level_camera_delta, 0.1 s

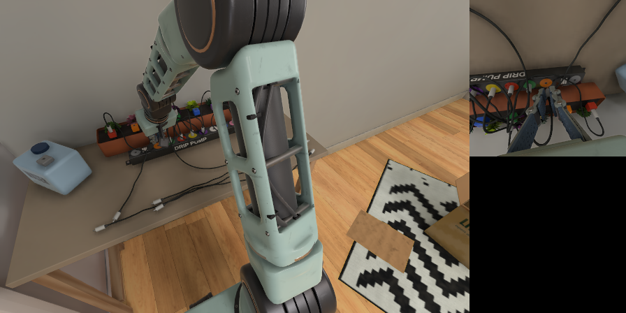R -276 481 565, -34 84 42, -77 1 -63, 11. Base. Camera 1347, 0 71 70, 100 0 0

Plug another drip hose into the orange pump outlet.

R501500500500500500489 B500500500
